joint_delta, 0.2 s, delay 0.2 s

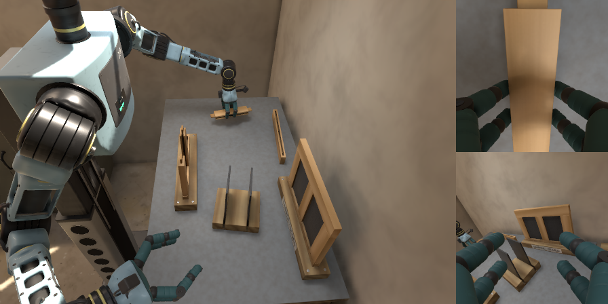R joints -37 -1 67 127 -64 90 -145, 269 -370 357, 80 58 -15, 52 -80 -30, 59, tips 19 -38 131, 19 38 131, -19 38 131, -19 -38 131. L joints 16 55 -31 73 60 -69 101, 438 457 63, 5 -2 -100, 15 -99 3, 37, tips 18 26 130, 19 -28 131, -19 -28 131, -19 26 130. Torso joints 882. Base. Camera 324 -608 880, 8 70 -71, 100 -8 3

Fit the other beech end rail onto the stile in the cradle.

R500500500500500500500501t500500500i500500500m500500500r500500500 L263653577684623753447485t500476491i500539482m500539482r500464483 B500500500
